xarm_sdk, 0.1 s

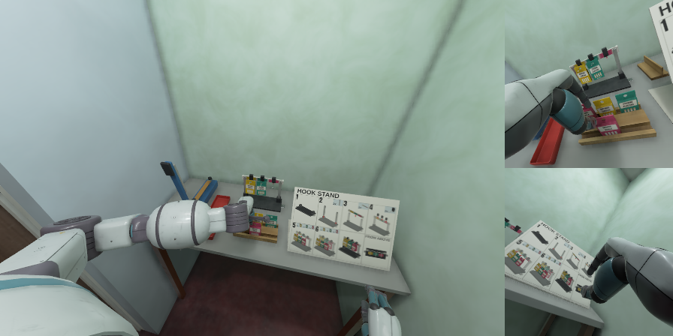R 470 -204 123, 86 -1 -51, 51 -1 86, 15, tips 21 33 153, 23 83 154, 8 54 93. L 616 256 135, 27 -2 -96, -87 -43 -23, 13, tips 21 -35 153, 23 -81 155, 9 -54 93. Base. Head 23 32. Camera 121 35 743, 78 33 -53, 39 -92 0
right.set_servo_cartesian([470.1, -204.4, 122.9, 120.7, 0.0, 89.3])
right.set_gripper_position(110)
right.move_thumb(21.4, 32.9, 153.0)
right.move_index(23.0, 83.3, 154.5)
right.move_middle(8.5, 54.1, 92.8)
left.set_servo_cartesian([616.4, 256.4, 135.3, -166.5, -7.7, -65.8])
left.set_gripper_position(90)
left.move_thumb(21.1, -34.7, 153.0)
left.move_index(23.1, -81.2, 154.9)
left.move_middle(8.6, -54.3, 93.2)
base.move(0.0, 0.0, 0.0)
head.move(23.0, 32.0)

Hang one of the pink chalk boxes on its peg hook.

right.set_servo_cartesian([470.4, -204.5, 122.8, 120.7, -0.1, 89.4])
right.move_thumb(21.3, 32.9, 153.0)
right.move_index(22.3, 83.5, 154.1)
right.move_middle(8.3, 53.6, 92.2)
left.set_servo_cartesian([614.4, 255.4, 132.1, -166.8, -7.6, -65.8])
left.move_thumb(21.2, -34.5, 153.1)
left.move_index(22.8, -81.0, 154.9)
left.move_middle(8.6, -54.2, 93.2)
base.move(0.0, 0.1, 0.0)
